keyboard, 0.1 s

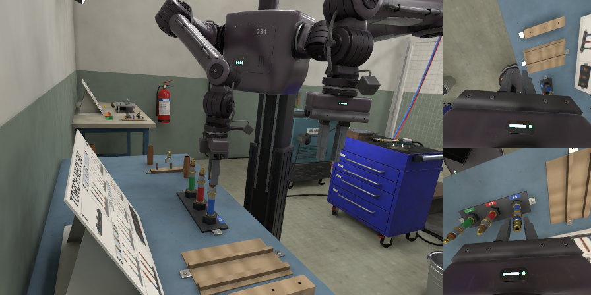R -1 292 774, 0 100 0, 22 0 -98, 27. L 227 148 570, 0 100 0, -100 0 -3, 20. Base. Camera 434, 2 25 97, 100 -8 0

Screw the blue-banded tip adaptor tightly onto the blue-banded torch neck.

R> x27
